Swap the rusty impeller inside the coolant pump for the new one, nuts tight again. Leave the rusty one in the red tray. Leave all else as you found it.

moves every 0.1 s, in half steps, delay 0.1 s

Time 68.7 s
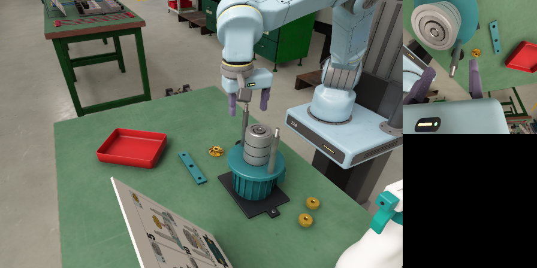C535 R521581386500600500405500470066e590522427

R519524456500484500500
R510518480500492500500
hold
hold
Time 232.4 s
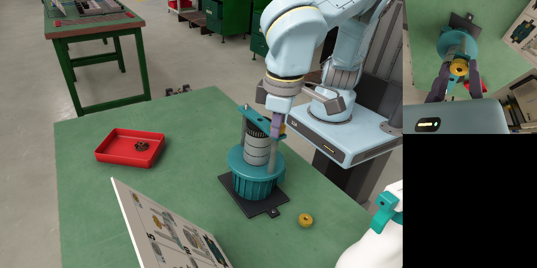C535 R537578362500600500466500406035e594526420

R517498500500384500500
R516500504500388500500
R514500508500388500500
R513500509498386499500
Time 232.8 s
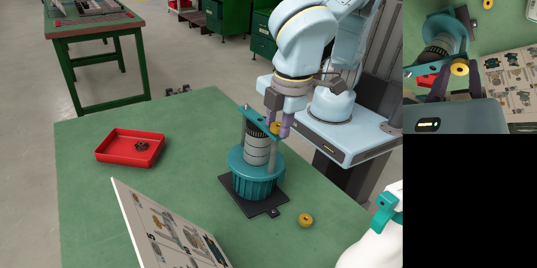C535 R540577362500600500548500412035e592524424

R513500511498386499500
R508500514500390500500
R505500515500392500500
R501500515500392500500
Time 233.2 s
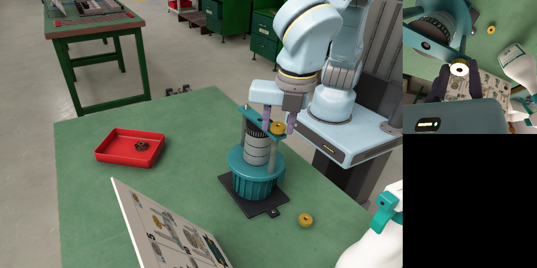C535 R543578364500600500598500478035e590520430

R498498516500392500500
R496500516500394500500
R492500514498396499500
R491500512498398499500
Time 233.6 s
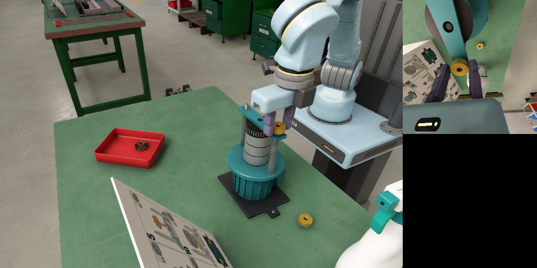C535 R542577368500600500584500555035e587518435

R488500508500396500500
R487500506500396500500
R486500503501396498500
R486500503501404498500e483508504
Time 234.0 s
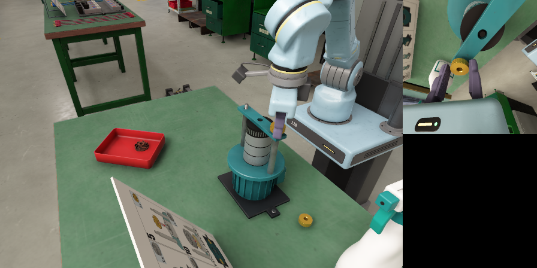C535 R540577369500600500521500598035e583518439

R487500499498414499500
R491498496498436499465
R496500494500470500500
hold
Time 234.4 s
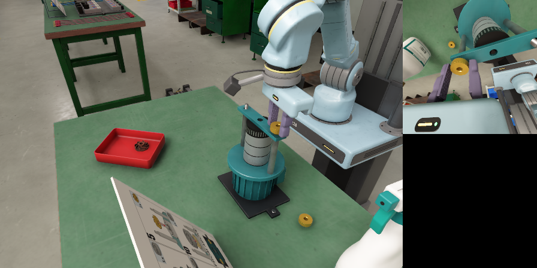C535 R537577369500600500466500594030e579520440

R501502498500500500500
hold
hold
hold
